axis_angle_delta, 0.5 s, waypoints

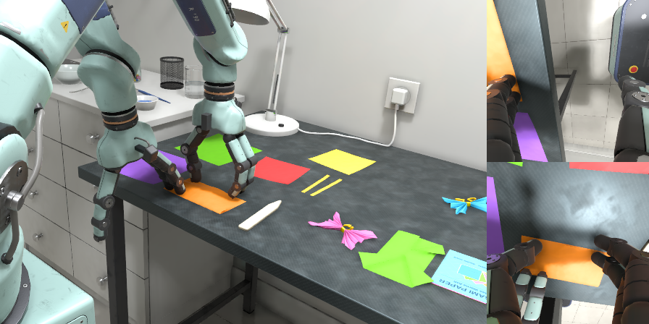R 636 -29 772, 0 -1 -100, 14 -99 1, 80, tips 0 -52 177, 15 51 178, -15 50 178. L 472 22 752, 19 0 -98, -98 1 -19, 152, tips 0 92 177, 15 -92 177, -15 -92 177. Camera -71 -649 1199, 73 57 -38, 63 -77 5

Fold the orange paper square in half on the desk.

right position: 0.2 -1.5 4.1; rotation: 0.09 -0.07 0.99 4.1; gripper: 7.2; thumb: 0.0 0.5 -0.2; index: 0.0 -0.5 -0.2; middle: 0.0 -0.6 -0.3
left position: 0.3 0.4 4.7; rotation: -0.15 0.39 0.91 4.0; thumb: 0.0 0.0 0.0; index: 0.0 0.3 0.1; middle: 0.0 0.2 0.1
